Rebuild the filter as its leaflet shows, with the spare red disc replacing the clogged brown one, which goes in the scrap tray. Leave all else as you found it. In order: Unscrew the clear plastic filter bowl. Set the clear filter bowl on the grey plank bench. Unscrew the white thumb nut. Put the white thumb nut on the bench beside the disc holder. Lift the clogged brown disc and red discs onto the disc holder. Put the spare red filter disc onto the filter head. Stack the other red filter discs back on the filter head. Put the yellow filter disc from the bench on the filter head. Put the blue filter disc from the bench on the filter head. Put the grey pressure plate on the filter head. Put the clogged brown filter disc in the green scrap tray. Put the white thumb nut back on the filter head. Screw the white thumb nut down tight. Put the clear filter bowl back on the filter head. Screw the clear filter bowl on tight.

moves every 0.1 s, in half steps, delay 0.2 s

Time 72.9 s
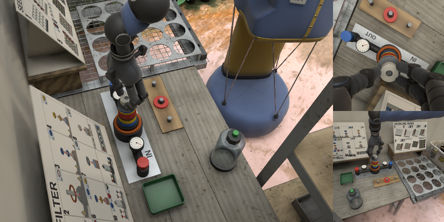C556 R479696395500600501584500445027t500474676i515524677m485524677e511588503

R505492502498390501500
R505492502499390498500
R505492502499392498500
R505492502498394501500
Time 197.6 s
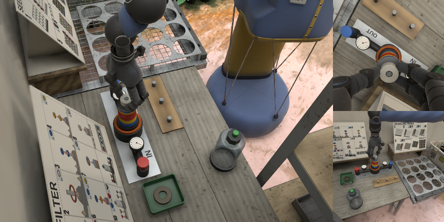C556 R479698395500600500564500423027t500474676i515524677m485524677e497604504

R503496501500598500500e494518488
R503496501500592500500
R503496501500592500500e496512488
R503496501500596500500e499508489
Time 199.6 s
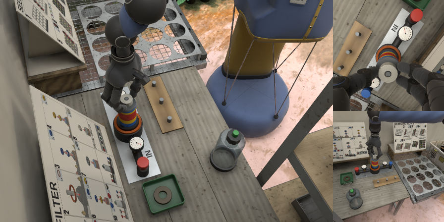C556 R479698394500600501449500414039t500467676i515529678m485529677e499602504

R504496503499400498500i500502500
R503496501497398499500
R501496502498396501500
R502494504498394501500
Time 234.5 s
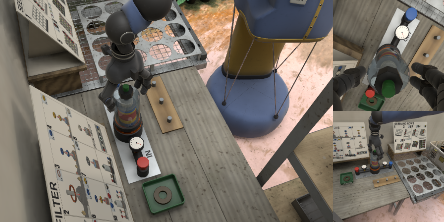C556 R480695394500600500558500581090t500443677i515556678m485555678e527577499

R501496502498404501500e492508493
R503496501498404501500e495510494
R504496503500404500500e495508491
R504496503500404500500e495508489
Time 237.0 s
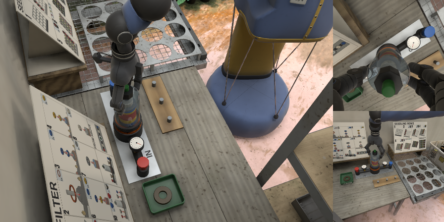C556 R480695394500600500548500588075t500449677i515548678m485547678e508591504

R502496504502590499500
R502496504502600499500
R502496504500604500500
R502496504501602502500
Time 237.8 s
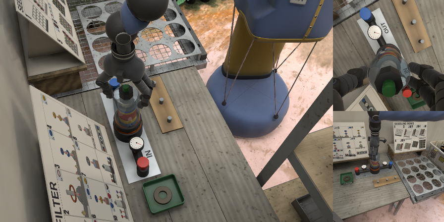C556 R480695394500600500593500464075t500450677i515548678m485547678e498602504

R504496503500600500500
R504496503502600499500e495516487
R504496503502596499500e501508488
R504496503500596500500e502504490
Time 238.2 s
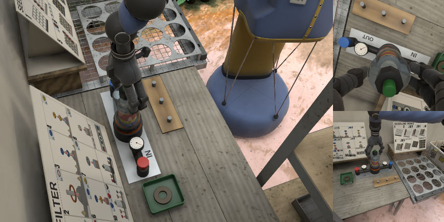C556 R480696394500600500544500410075t500450677i515548678m485548678e495606504

R504496503500596500500
R504496503500596500500e501504488
R503496501500596500500
R504496503501598502500e503502489
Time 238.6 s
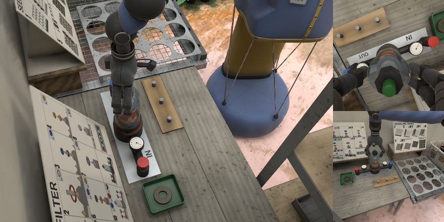C556 R480696395500600500475500403075t500450677i515548678m485548678e495607504

R501496502502598499500e505500488
R503496501500574500500
R503496501500536500500
hold
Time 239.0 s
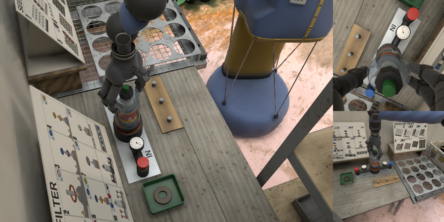C556 R480696395500600500418500442075t500450677i515548678m485547678e495606504

hold
Rt500513498i500491499m500491499e505496493
R501496502500494500500t500504500i500497500m500497500e512488494
R501496502500486500500t500499500i500501500m500501500e518482491
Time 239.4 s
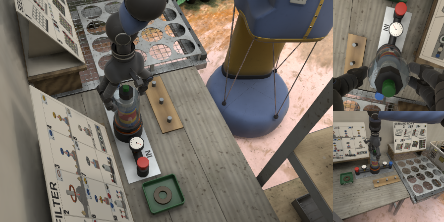C556 R480696395500600500414500450075t500450677i515548678m485547678e496606504

R503496501499474498500t500498500i500502500m500502500e507496492
R504496503499444498500t500497500i500503500m500504500
R502498504500416500500t500496500i500504500m500504500
R502496504500402500500t500496500i500505500m500506500
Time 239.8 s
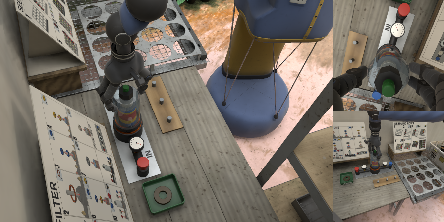C556 R480696394500600500422500438080t500447677i515550678m485549678e498603504

R504494503500396500500
R504496503500396500500
R501496502498396501500
R501496502497396499500
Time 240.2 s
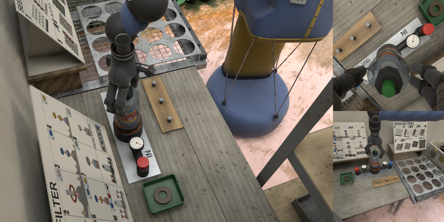C556 R480696394500600501483501401089t500444677i515555678m485555678e503597503

R502494504499396498500
R504496503500394500500
R503496501498392501500
R503496501498390501500
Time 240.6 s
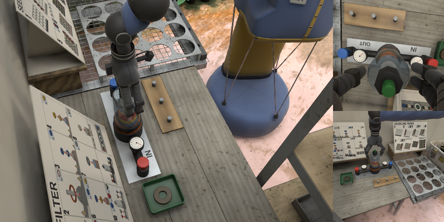C556 R480696395500600500556500417089t500443677i515555678m485555678e508591503

R502496504500392500500
R502496504498392501500e541470483
R502496504497390499500
R502496504497390499500
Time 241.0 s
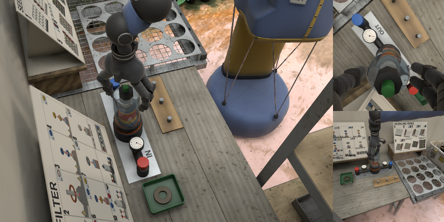C556 R480696395500600501599500483089t500443677i515555678m485556678e517584502

R501496502498392501500
R503496501498394501500
R504496503498398501500e523490484
R502496504500404500500e503502489
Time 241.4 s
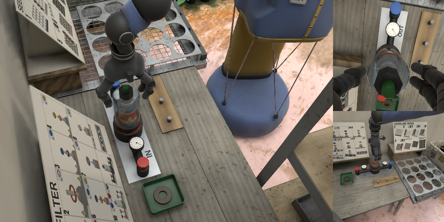C556 R480696394500600500580500560089t500443677i515555678m485556678e526577499

R501496502500406500500e494508492
R501496502497406499500e492508493
R504496503497406499500e495508494
R504494503500404500500e494510492
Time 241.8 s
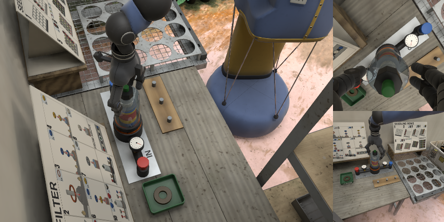C556 R480696394500600500521500598089t500443677i515555678m485556678e527576499

R501496502500404500500e495510489
R501496502500406500500e495508489
R502496504498406501500e494508492
R504496503498406501500e494508492
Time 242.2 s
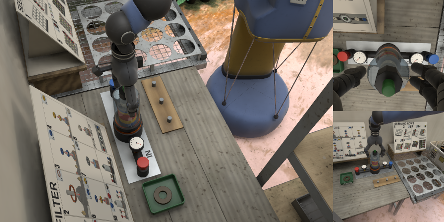C556 R480696395500600500452500588089t500443677i515555678m485556678e527577499

R504496503500412500500e495510489
R503496501500444500500
R501496502500478500500
hold
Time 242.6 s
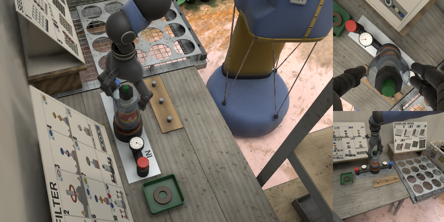C556 R480696395500600500409500541089t500443677i515555678m485556678e527577499

hold
R501498502500504500500t500504500i500496500m500496500e486514494
R501498502500506500500t500512500i500488500m500488500e478518496
R503498501500506500500t500501500i500500499m500500499e478518496
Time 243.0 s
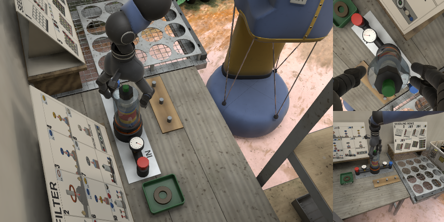C556 R480696395500600500407500538089t500443677i515555678m485555678e527577499

R504496503500512500500t500503500i500498500m500498500e479518498
R502496504500548500500t500508499i500496500m500496500
R501496502500588500500t500517498i500488499m500488499
R501496502500608500500i500488499m500489499
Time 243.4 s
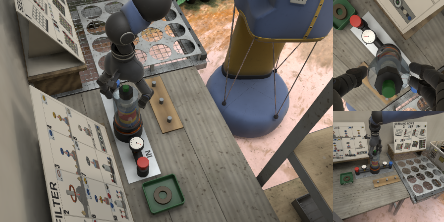C556 R480696395500600500411500546080t500448677i515550678m485551678e522579501

R501496502500612500500t500517498i500487499m500488499
R501496502500612500500
R502496504503608501500m500489499e457544495
R502496504503600501500
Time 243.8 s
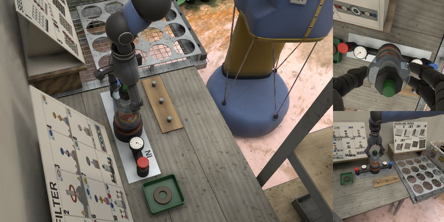C556 R480696394500600499470501595075t500450677i515548678m485547678e513586503

R501496502500592500500
R502496504500590500500e482524491
R502496504502596499500
R502496504503602501500
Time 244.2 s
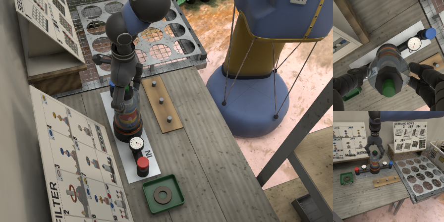C556 R480696394500600499541501591075t500450677i515548678m485547678e506593504

R502496504500606500500
R502496504500606500500
R502496504502602499500
R502496504502600499500
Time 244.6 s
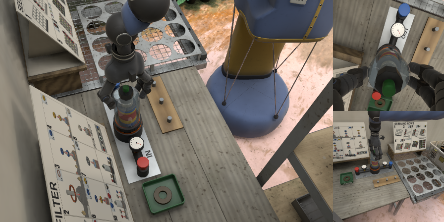C556 R480696394500600499592500539075t500450677i515548678m485547678e501598505

R504496503500602500500
R503496505500602500500
R505496504502600499500
R504496503502596499500
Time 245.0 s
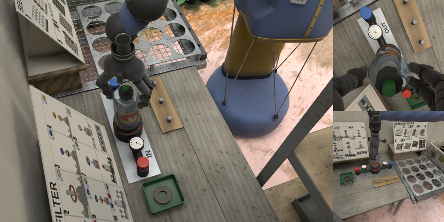C556 R480696394500600499594500465075t500450677i515548678m485547678e497604505

R504496503500596500500
R504496503500596500500e495512491
R504496503500596500500e503502489
R504496503500596500500e503502489
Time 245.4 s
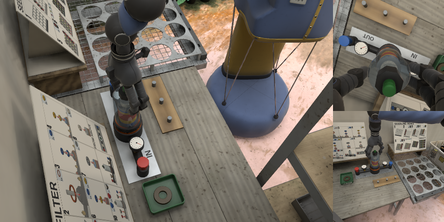C556 R479696395500600500547500412075t500451677i515549678m485548678e495607504

R504496503500596500500e502504490
R503496501500596500500e501504488
R503496501500596500500e501504488
R503496501500598500500e500506491
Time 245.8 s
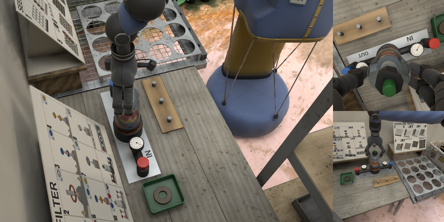C556 R480696395500600500479500402075t500451677i515549678m485548678e495607504

R503496501500598500500e500506491
R501496502500582500500
R501496502500544500500
hold
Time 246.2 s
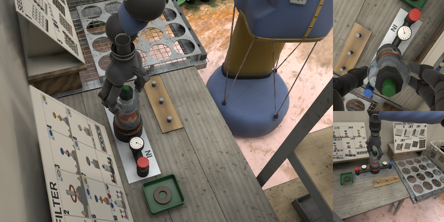C556 R480696395500600500420500440075t500451677i515549678m485548678e495607504

hold
R503496501500496500500t500514498i500489498m500490499e511492490
R503496501500494500500t500506500i500495500m500496500e515484490
R503496501500486500500t500499500i500501500m500501500e518482491
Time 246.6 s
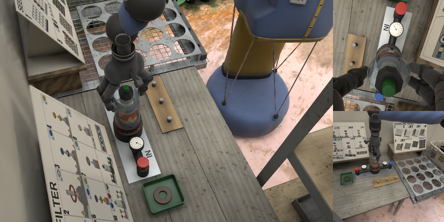C556 R480696395500600500414500450075t500451677i515549678m485547678e495607504

R501496502500474500500t500498500i500502500m500502500
R501496502500444500500t500497500i500503500m500503500e505498493
R503496501499416498500t500497500i500504500m500504500
R502498504499400498500t500495500i500505500m500506500
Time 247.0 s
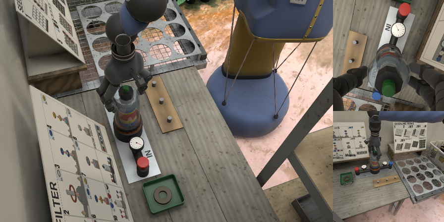C556 R480696394500600500427500432080t500448677i515551678m485550678e498603504

R502496504500396500500t500495500
R504496503498396501500t500497500
R503496501498396501500
R502496504500396500500t500501500
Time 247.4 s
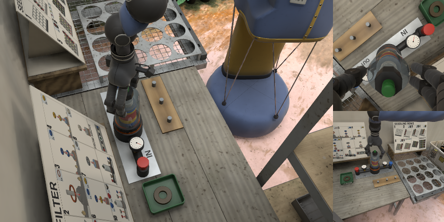C556 R480696394500600501484501401089t500443677i515555678m485555678e501598504

R502494504500396500500
R504496503500394500500e533470490
R501496502498392501500
R501496502497390499500
